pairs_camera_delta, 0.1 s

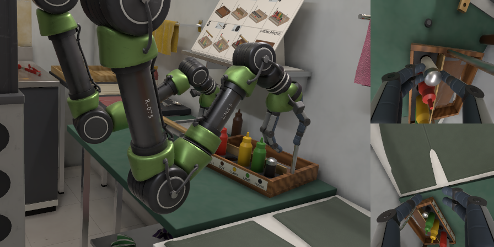R 249 46 1004, 14 92 36, -94 23 -24, 39, tips 0 -28 145, 12 27 146, -12 27 146. L 95 12 1408, 9 89 45, 71 -37 60, 25, tips 0 21 144, 12 -22 146, -12 -21 146. Base. Camera 532, 10 -95 -28

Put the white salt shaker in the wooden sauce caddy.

R: position x=+0 y=+0 z=+0 grip=+1 thumb thumb_x=+0 thumb_y=+0 thumb_z=+0 index index_x=+0 index_y=-1 index_z=+0 | L: position x=+0 y=+7 z=+2 rotation rx=-1.1 ry=-0.1 rz=+0.5 grip=-15 thumb thumb_x=+0 thumb_y=-11 thumb_z=-3 index index_x=+0 index_y=+11 index_z=-3 middle middle_x=+0 middle_y=+8 middle_z=-2 | base forward=+0 left=+0 turn_left=+0.0
